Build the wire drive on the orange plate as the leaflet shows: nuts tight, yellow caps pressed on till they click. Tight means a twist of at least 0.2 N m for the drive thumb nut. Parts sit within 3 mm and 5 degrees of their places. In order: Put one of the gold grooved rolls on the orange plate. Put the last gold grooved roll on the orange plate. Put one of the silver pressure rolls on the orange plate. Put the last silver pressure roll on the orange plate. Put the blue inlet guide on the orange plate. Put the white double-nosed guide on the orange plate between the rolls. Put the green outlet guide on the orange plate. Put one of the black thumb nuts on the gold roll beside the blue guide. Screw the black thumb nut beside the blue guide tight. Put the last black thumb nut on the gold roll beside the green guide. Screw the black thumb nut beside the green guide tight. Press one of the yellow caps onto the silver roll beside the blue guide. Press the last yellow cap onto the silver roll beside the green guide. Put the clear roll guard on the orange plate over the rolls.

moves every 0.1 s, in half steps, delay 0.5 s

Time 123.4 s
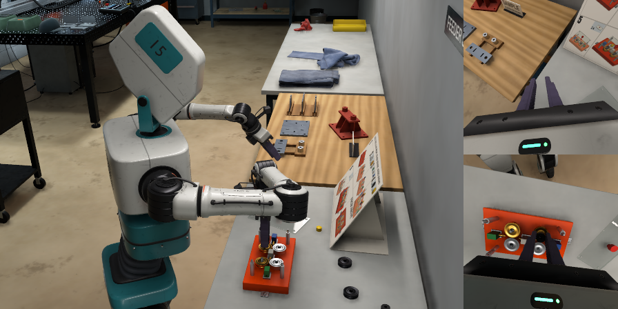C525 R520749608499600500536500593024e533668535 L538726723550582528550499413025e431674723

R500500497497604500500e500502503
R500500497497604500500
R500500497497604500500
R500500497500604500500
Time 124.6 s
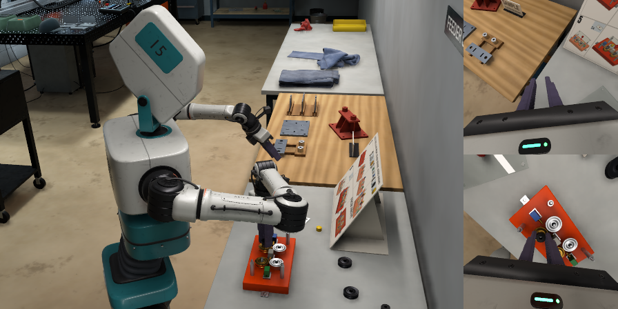C525 R521749608500600500534500406024e532675534 L538726723550582528550499413025e431674723

R499498498498604501500
R500498500500580500500
R500498500500538500500
hold
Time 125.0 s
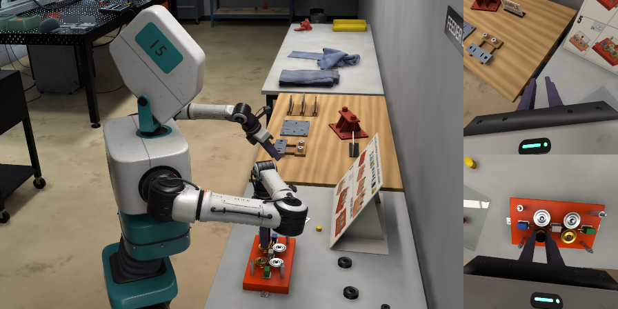C525 R521749608500600500455500411024e532677534 L538726723550582528550499413025e431673723

hold
hold
hold
hold
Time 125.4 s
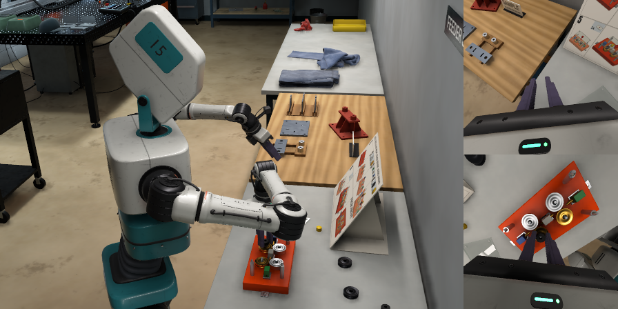C525 R520749608500600500414500449024e531679534 L538726723550582528550499413025e431673723

R500496500
hold
hold
R500496500500500500515
R500496500500500500510
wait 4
R500502500498476501500
R500502500498432501500
R500500500500404500500
